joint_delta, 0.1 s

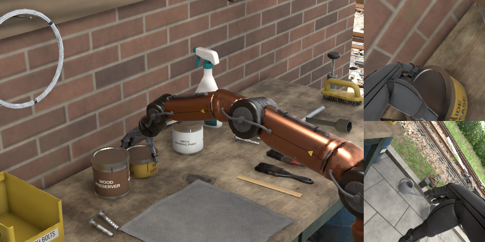R joints -36 49 -2 86 -62 38 76, 551 103 144, 0 0 -100, 100 0 0, 81, tips 13 -10 103, 18 89 104, 3 90 105, -11 90 102. L joints 82 54 -17 35 21 32 -9, 89 898 56, 3 6 -100, -6 -100 -6, 81, tips 14 19 99, 18 -94 101, 3 -94 103, -11 -92 101. Torso joints 148. Camera -1035 -236 874, 69 60 -41, 65 -76 -2

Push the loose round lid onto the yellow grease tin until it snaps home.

R499502501497501503498500 L499505497490498511506500t500477506i500517505m500509502r501503501
